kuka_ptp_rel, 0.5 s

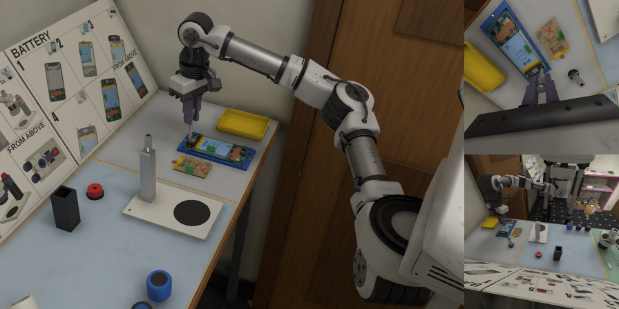R joints 61 104 -80 74 -79 103 -154, 784 -231 965, 0 0 -100, 18 98 0, 14. Torso joints 530. Base. Camera 281 561 1577, 34 -72 -61, -86 -50 10

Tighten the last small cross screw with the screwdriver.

PTP_REL {A1 0.33, A2 1.94, A3 -2.69, A4 0.18, A5 2.44, A6 -2.10, A7 50.66}
GRIP(0.0)
